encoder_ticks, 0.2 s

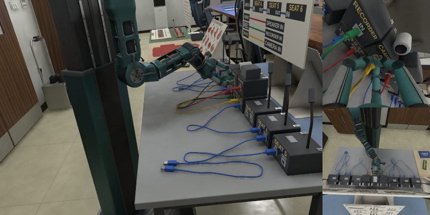R joints -63 -8 110 15 -58 71, 314 366 116, 72 43 -54, 67 -61 42, 5, tips 0 -15 151, 2 1 147, -13 7 151. Torso joints 738. Base. Camera 631 -683 508, -50 75 -43, 85 51 -10
1336,1961,3296,2223,1392,2859,5,0,-15,151,2,1,147,-13,7,151,738,0,0,2048

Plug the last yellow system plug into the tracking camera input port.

1350,1981,3285,2237,1370,2851,14,-2,12,134,-9,-6,139,17,-18,121,738,0,0,2048
